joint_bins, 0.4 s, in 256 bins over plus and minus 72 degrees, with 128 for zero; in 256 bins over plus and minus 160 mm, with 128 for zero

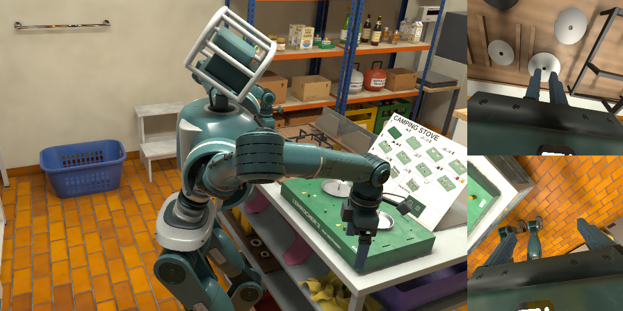R joints -23 130 23 115 -58 71 -144, 389 -304 1036, 0 0 -100, 0 -100 0, 110. L joints 69 124 -93 107 96 -67 8, 160 603 880, 0 0 -100, 44 -90 0, 16. Torso joints 374. Base. Camera 144 -1110 1662, -6 89 -45, 100 9 4

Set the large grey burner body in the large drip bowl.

128 128 128 128 128 128 128 255 128 128 128 128 128 128 128 169 128 128 128 128
